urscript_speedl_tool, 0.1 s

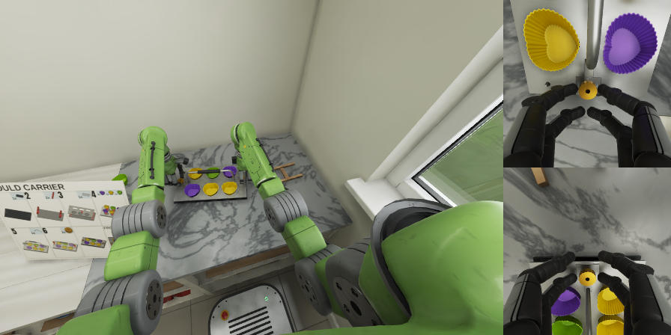R -29 635 492, 0 100 -1, 8 -1 -100, 32, tips 18 -24 146, 18 24 147, -18 24 146, -18 -24 146. L -350 635 470, 0 100 0, 8 0 -100, 27, tips 19 22 145, 18 -21 146, -18 -10 143, -18 8 142. Base. Head -17 49. Camera 678, 0 76 65, 100 0 0

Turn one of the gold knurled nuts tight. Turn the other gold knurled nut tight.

speedl(in_tool([-0.005, -0.034, -0.001, 0.03, -0.02, -2.14]), a=5) # right
rq_move(216) # right
set_thumb([0.000, 0.036, 0.000]) # right
set_index([0.000, -0.012, 0.001]) # right
set_middle([0.000, 0.000, 0.000]) # right
set_ring([0.000, 0.000, 0.000]) # right
speedl(in_tool([0.002, 0.036, 0.002, -0.03, -0.02, -2.09]), a=5) # left
rq_move(201) # left
set_thumb([0.000, 0.000, 0.000]) # left
set_index([0.000, 0.000, 0.000]) # left
set_middle([0.000, 0.000, 0.000]) # left
set_ring([0.000, 0.000, 0.000]) # left
set_base([0.000, 0.000, 0.00])
set_head([0.00, 0.00])
